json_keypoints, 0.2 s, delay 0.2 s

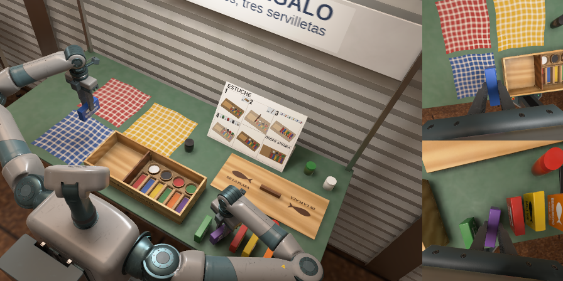R 414 -294 55, 0 0 -100, -35 -94 0, 27. L 520 450 266, 0 0 -100, 0 -100 0, 27. Base. Camera -221 -472 1390, 59 26 -77, 49 -87 8
{"right": {"points": [414.4, -293.9, 175.2, 422.7, -271.5, 55.2, 406.1, -316.0, 55.2]}, "left": {"points": [520.1, 449.8, 386.5, 520.3, 425.8, 266.6, 520.2, 473.2, 266.4]}, "base": [0.0, 0.0, 0.000]}

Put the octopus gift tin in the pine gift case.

{"right": {"points": [415.2, -288.2, 245.5, 422.3, -268.9, 125.6, 408.2, -307.0, 125.5]}, "left": {"points": [519.7, 449.8, 387.1, 520.0, 429.1, 267.2, 519.8, 469.8, 267.1]}, "base": [-0.1, 0.0, 0.000]}
